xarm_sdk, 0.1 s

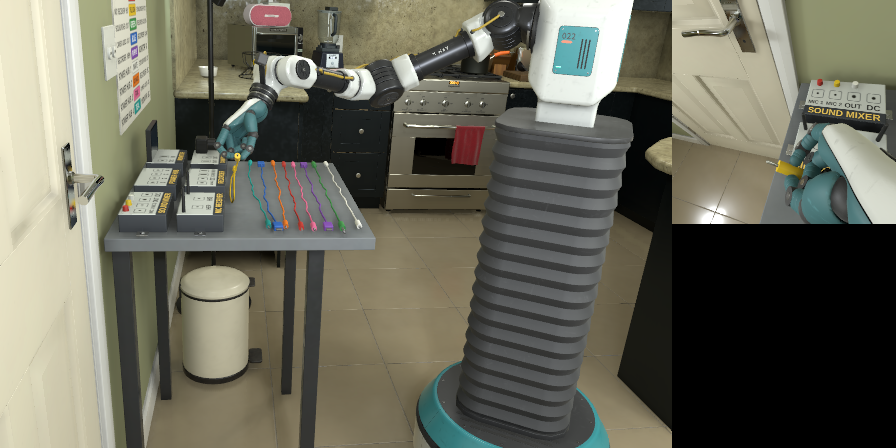R 533 -601 1015, 43 56 -71, 53 -79 -30, 0, tips 10 61 113, 16 82 108, 6 46 74, -10 41 66, -22 39 60. Base. Camera 1637 74 1338, -87 -36 -34, -40 91 6
arm.set_servo_cartesian([532.5, -601.1, 1015.1, -156.9, -39.3, 18.6])
arm.set_gripper_position(0)
arm.move_thumb(10.1, 60.5, 113.3)
arm.move_index(16.1, 81.8, 107.7)
arm.move_middle(6.1, 45.9, 73.7)
arm.move_ring(-9.8, 40.7, 65.6)
arm.move_little(-21.5, 38.7, 59.8)
base.move(0.0, 0.0, 0.0)

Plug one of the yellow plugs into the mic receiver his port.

arm.set_servo_cartesian([535.8, -589.7, 976.4, -160.7, -32.3, 20.1])
arm.move_thumb(11.5, 74.0, 103.9)
arm.move_index(16.4, 76.8, 106.8)
arm.move_middle(6.3, 43.6, 73.9)
arm.move_ring(-9.8, 40.8, 65.7)
arm.move_little(-21.3, 38.7, 59.8)
base.move(0.1, 0.1, 0.0)
